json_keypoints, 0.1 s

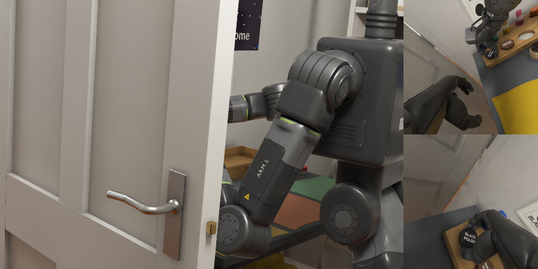R 602 98 40, 2 1 -100, 88 48 3, 45, tips 16 14 124, 24 74 126, 7 76 125, -10 43 56, -22 42 51. L 418 222 101, 0 0 -100, -100 -7 0, 57, tips 15 -11 124, 24 -83 125, 6 -83 126, -10 -40 66, -21 -39 60. Base. Camera -520 1343 537, 57 -80 -20, -80 -59 8
{"right": {"points": [599.7, 96.7, 160.3, 573.5, 82.7, 39.5, 631.0, 114.0, 41.1], "thumb": [15.9, 14.5, 124.4], "index": [23.8, 74.0, 125.6], "middle": [6.5, 75.9, 125.4], "ring": [-9.8, 43.1, 55.6], "little": [-21.8, 42.2, 50.9]}, "left": {"points": [418.0, 222.2, 220.8, 379.7, 219.3, 100.8, 456.4, 224.8, 100.9], "thumb": [15.2, -10.8, 124.5], "index": [23.7, -82.7, 125.4], "middle": [6.4, -82.7, 125.5], "ring": [-9.7, -40.0, 66.4], "little": [-21.3, -38.8, 59.9]}, "base": [0.0, 0.0, 0.000]}

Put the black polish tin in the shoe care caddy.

{"right": {"points": [599.4, 94.9, 159.9, 579.6, 84.3, 39.3, 624.3, 108.6, 40.6], "thumb": [16.1, 32.5, 121.4], "index": [22.8, 66.0, 124.3], "middle": [6.3, 65.7, 122.9], "ring": [-9.9, 43.4, 55.4], "little": [-21.1, 41.4, 51.4]}, "left": {"points": [417.9, 222.0, 220.8, 379.6, 219.1, 100.8, 456.3, 224.7, 100.9], "thumb": [15.4, -10.9, 124.5], "index": [23.7, -82.9, 125.4], "middle": [6.3, -83.1, 126.0], "little": [-21.5, -38.9, 59.6]}}
